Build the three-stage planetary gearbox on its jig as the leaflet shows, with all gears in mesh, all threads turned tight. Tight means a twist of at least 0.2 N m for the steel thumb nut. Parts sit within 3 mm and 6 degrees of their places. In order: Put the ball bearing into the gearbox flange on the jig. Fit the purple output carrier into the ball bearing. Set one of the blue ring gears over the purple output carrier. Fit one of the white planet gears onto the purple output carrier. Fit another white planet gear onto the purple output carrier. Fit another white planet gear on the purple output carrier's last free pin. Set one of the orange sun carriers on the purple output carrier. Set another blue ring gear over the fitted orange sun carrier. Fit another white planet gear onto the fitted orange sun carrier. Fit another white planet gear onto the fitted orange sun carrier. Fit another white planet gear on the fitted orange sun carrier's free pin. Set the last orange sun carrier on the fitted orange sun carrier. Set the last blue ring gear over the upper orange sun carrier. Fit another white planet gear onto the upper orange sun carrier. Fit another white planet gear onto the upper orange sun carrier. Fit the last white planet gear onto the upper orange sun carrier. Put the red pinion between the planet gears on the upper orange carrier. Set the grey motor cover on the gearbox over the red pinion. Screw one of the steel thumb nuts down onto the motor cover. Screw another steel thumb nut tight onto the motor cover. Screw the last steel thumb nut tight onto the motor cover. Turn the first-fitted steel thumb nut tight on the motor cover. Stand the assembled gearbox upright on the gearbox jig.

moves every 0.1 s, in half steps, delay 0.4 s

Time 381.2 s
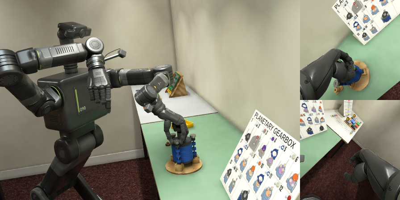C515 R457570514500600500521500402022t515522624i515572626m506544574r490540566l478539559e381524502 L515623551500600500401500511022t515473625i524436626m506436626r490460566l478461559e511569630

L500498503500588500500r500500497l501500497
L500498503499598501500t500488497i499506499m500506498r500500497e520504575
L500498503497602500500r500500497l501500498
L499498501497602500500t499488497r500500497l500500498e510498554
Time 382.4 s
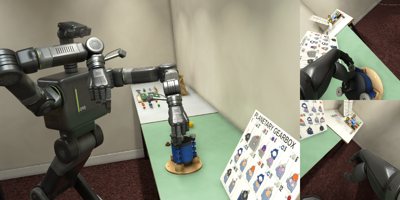C515 R457570514500600500521500402022t515522624i515572626m506544574r490540566l478539559e381524502 L515623551500600501494499600019t516471624i524437626m507437625r490460559l479460554e517571653

L499498501500608500500
L499498501500600500500r500499499l500499499
L497498503500588500500
L497498503501558499500
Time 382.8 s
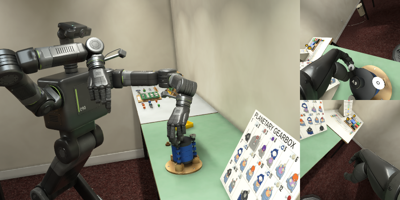C515 R457570514500600500521500402022t515522624i515572626m506544574r490540566l478539559e381524502 L515623551500600500560500580019t516471624i524437626m507437625r490459557l478459552e515576643

L497496503501528499500
hold
hold
hold
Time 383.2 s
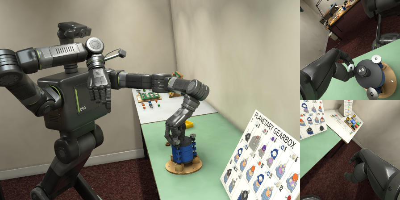C515 R457570514500600500521500402022t515522624i515572626m506544574r490540566l478539559e381524502 L515623551499600499597501524019t516471624i524437626m507437625r490458556l478458551e505576621

L499498504501484499500t499493498i499504499m500503499r500499500e516498524
L500498503501464499500t500499500i500501500m500501500r500499500
L500498503500436500500t500501500i500499500m500499500r500501500
L500498503500412500500t501501500i500498500m500499500r500501500e553512612
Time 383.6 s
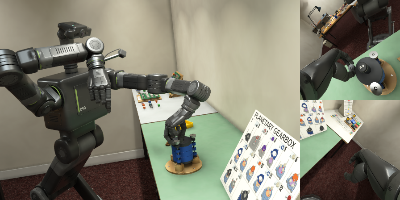C515 R457570514500600500521500402022t515522624i515572626m506544574r490540566l478539559e381524502 L515623551499600500599501512019t516471625i524438625m507437625r490458556l478458551e502575616

L500496503500396500500t501502500i500498500m500498500
L499496504497390500500t501502500i500497500m500497500
L497496503497396500500t500502500i500497500e527470593
L497496503497406500500
